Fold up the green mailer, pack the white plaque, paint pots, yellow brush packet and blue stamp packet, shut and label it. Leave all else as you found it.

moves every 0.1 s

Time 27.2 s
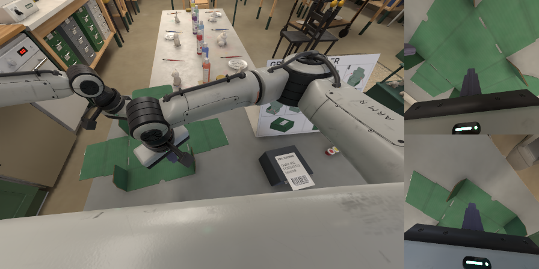C557 R476611294498599513423507437000e548540309 L446615329522597512404519523000e379526270 E495557

R510501462495517500500 L525507502494484493500
R511502465494517500500 L525506502494484494500
R517504473494518500500 L525507502494483494500
R523506484495518500500 L524507502494483493500
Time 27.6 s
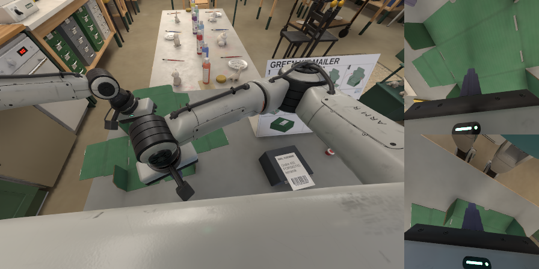C557 R482612281500600505409502459000e549545309 L457618329528596509404528496000e384529276 E495557

R526508495495515500500 L522506502495486494500
R526509503496512500500 L518505502496488495500
R520507504497509500500 L513504501497492497500
R512504503498506500500 L508503500498495498500
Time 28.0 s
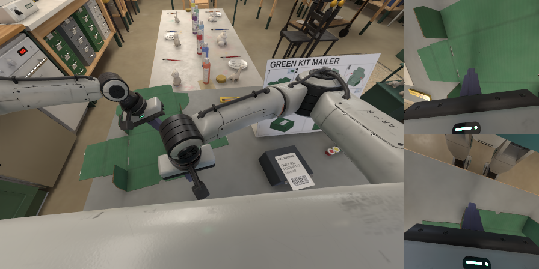C557 R491615281500600501403500474000e560549309 L463620330532594508408533480000e387532279 E495557

R505501501
hold
L500500500500500500500
R500500501
R501500502 L501501501
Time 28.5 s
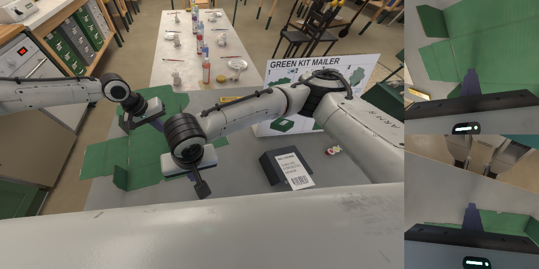C557 R492616282500600500403500476000e562549309 L465620330533594508409534478000e387532279 E495557

R506500507500499500500 L504509502
R510500511500498500500 L507518503e508506507
R507500511 L506520502e507506506
R501500510 L503515501
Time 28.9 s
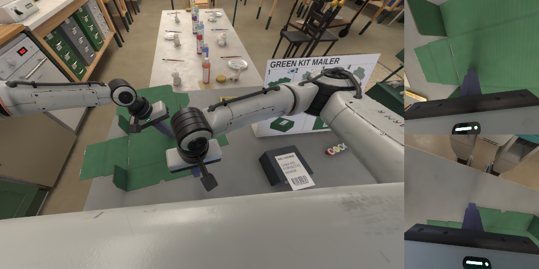C557 R495615285500600500403500474000e566548309 L467625331533594508409534478000e390534282 E495557

R497496510 L500511500
R496491513
R494487518
R492484524
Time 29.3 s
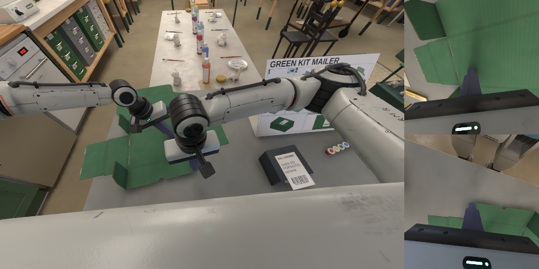C557 R494613290500600499403500474000e566546310 L467625332533594509409534478000e390534282 E495557

R490485529
R489488533
R489493536e494491501
R489499537e494493501
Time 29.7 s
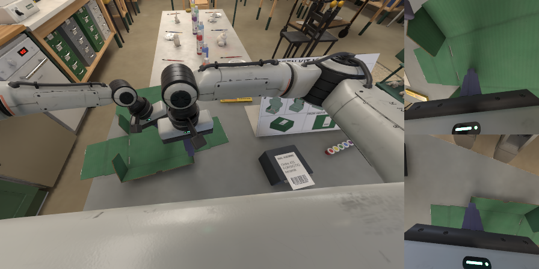C557 R490605302501600499403501474000e563542311 L467626333533594509409534478000e390535283 E495557

R489506535e493499500
R490511530e493503500
R492514525
R494514520 L499508497
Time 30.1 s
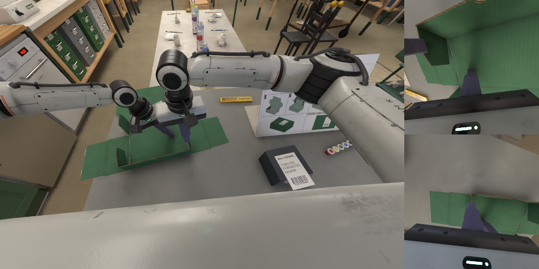C557 R486606315500600500403500474000e560540311 L467626332533594509409535478000e390534282 E495557

R496512511 L496497497497500502500
L491484498496500503540
L477474503495500505500
R500506498 L463469509494501507500
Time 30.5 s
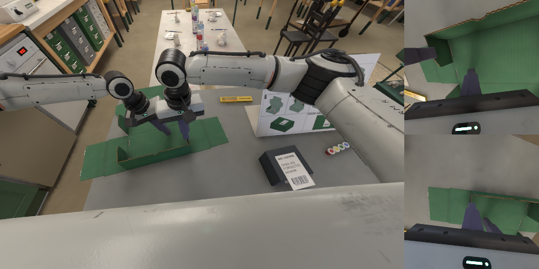C557 R485607318500600500403500474000e559541310 L462620332529596505407529476000e389531281 E495557

L455471512494500507500
L454474513494500507500e498484497
L453475513494500508500e501483499
L453475513494501508500
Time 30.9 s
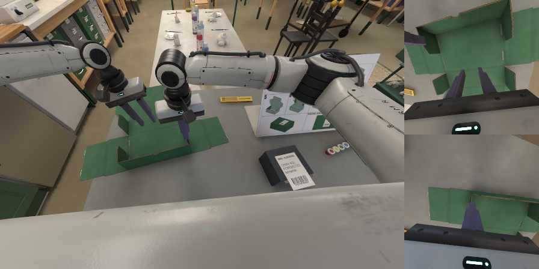C557 R485607318500600500403500474000e559541310 L442607337519598496405517475040e388524280 E495557

L451481513494501508500
L451488514494500507500
L456496513495500507500
L463502511496500506500
